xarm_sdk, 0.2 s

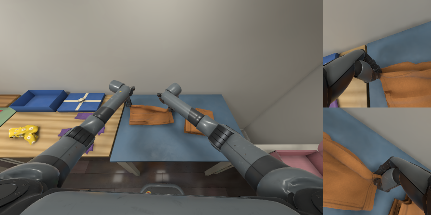R 633 -41 826, -38 5 -92, 91 -15 -38, 0, tips 17 45 121, 24 57 125, 6 54 124, -13 49 121. L 677 268 830, -26 -21 -94, -88 -36 32, 0, tips 13 -41 123, 24 -50 125, 6 -53 126, -13 -48 121. Base. Head 2 50. Camera 127 2 1461, 64 2 -77, 3 -100 0
right.set_servo_cartesian([633.2, -41.4, 826.2, -157.5, 0.6, 81.1])
right.set_gripper_position(0)
right.move_thumb(17.2, 44.8, 120.5)
right.move_index(24.3, 56.6, 124.8)
right.move_middle(5.6, 54.5, 124.4)
right.move_ring(-12.7, 48.7, 121.0)
left.set_servo_cartesian([677.1, 267.9, 829.7, 161.3, -5.5, -66.0])
left.set_gripper_position(0)
left.move_thumb(13.2, -41.4, 123.5)
left.move_index(23.7, -50.0, 124.7)
left.move_middle(5.6, -52.5, 126.2)
left.move_ring(-12.6, -47.8, 120.6)
base.move(0.0, 0.0, 0.0)
head.move(2.0, 50.0)

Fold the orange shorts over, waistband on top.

right.set_servo_cartesian([636.5, -41.4, 823.0, -158.0, 0.8, 80.6])
right.move_thumb(21.1, 68.6, 107.5)
right.move_index(22.4, 37.3, 115.5)
right.move_middle(5.6, 44.0, 119.1)
right.move_ring(-12.8, 48.9, 121.1)
left.set_servo_cartesian([683.3, 268.3, 823.6, 162.1, -5.4, -65.6])
left.move_thumb(22.4, -76.3, 104.9)
left.move_index(21.9, -30.8, 115.2)
left.move_middle(5.6, -38.4, 118.5)
left.move_ring(-13.1, -47.6, 120.5)
